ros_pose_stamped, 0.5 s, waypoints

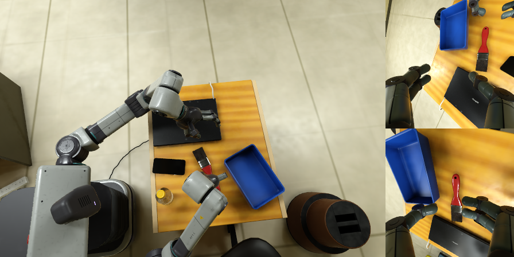R 751 58 149, 29 14 -95, -90 -31 -32, 40, tips 0 -29 130, 12 28 130, -12 28 130. L 744 243 270, 58 -12 -81, -79 -32 -52, 74, tips 0 46 145, 12 -45 147, -12 -45 147. Camera 663 -50 1089, 3 34 -94, 99 -11 0
right_pose: {position: {x: 0.7507, y: 0.0577, z: 0.1493}, orientation: {x: -0.805, y: 0.571, z: -0.081, w: 0.142}}
right_gripper: {position: 0.0403}
right_thumb: {thumb_x: 0.0000, thumb_y: -0.0294, thumb_z: 0.1298}
right_index: {index_x: 0.0115, index_y: 0.0280, index_z: 0.1301}
right_middle: {middle_x: -0.0115, middle_y: 0.0280, middle_z: 0.1301}
left_pose: {position: {x: 0.7436, y: 0.2428, z: 0.2698}, orientation: {x: -0.763, y: 0.566, z: -0.283, w: 0.130}}
left_gripper: {position: 0.0735}
left_thumb: {thumb_x: 0.0000, thumb_y: 0.0459, thumb_z: 0.1453}
left_index: {index_x: 0.0115, index_y: -0.0447, index_z: 0.1468}
left_middle: {middle_x: -0.0115, middle_y: -0.0447, middle_z: 0.1468}

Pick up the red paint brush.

right_pose: {position: {x: 0.7697, y: 0.0652, z: 0.0314}, orientation: {x: -0.815, y: 0.579, z: 0.001, w: -0.001}}
right_gripper: {position: 0.0402}
right_thumb: {thumb_x: 0.0000, thumb_y: -0.0289, thumb_z: 0.1300}
right_index: {index_x: 0.0115, index_y: 0.0282, index_z: 0.1299}
right_middle: {middle_x: -0.0115, middle_y: 0.0282, middle_z: 0.1299}
left_pose: {position: {x: 0.7442, y: 0.2427, z: 0.2687}, orientation: {x: -0.764, y: 0.566, z: -0.283, w: 0.130}}
left_gripper: {position: 0.0740}
left_thumb: {thumb_x: 0.0000, thumb_y: 0.0465, thumb_z: 0.1456}
left_index: {index_x: 0.0115, index_y: -0.0451, index_z: 0.1468}
left_middle: {middle_x: -0.0115, middle_y: -0.0451, middle_z: 0.1468}
